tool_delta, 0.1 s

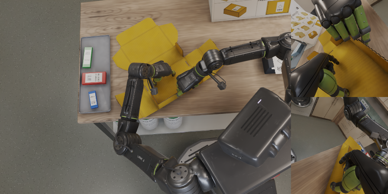R 53 1260 453, -9 99 6, -86 -5 -50, 40, tips 15 9 124, 15 84 125, 6 43 74, -10 41 66, -21 39 60. L -42 1302 528, -1 100 1, -89 0 -46, 54, tips 13 0 124, 15 -94 125, 6 -43 73, -10 -41 65, -22 -40 59. Base. Camera 2179, -9 94 32, 100 10 0

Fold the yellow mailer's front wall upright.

R495499508500500500499t498500500i499500500m500500500r500500500l501500500 L502503512499501500501t502501500i500500500m500500499r500500500l500500500 B500500500
